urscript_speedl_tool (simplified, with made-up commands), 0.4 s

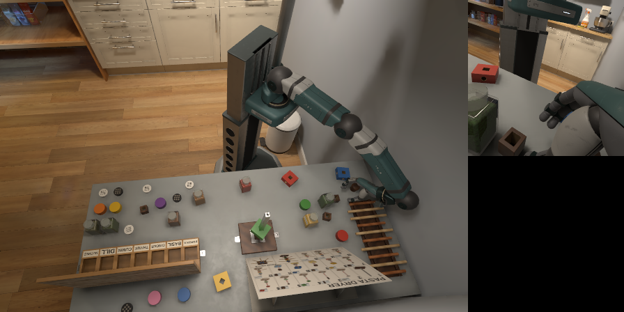R 549 1051 438, -48 88 -6, -21 -5 98, 45, tips 15 17 124, 22 77 125, 4 77 125. Base. Camera 1115, 3 86 51, 100 -3 0

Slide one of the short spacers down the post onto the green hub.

speedl(in_tool([0.047, 0.000, 0.048, -0.08, 0.09, 0.17]), a=5)
rq_move(133)
set_thumb([0.000, 0.000, 0.000])
set_index([0.000, 0.000, 0.000])
set_middle([0.000, 0.000, 0.000])
set_base([0.000, 0.000, 0.000])
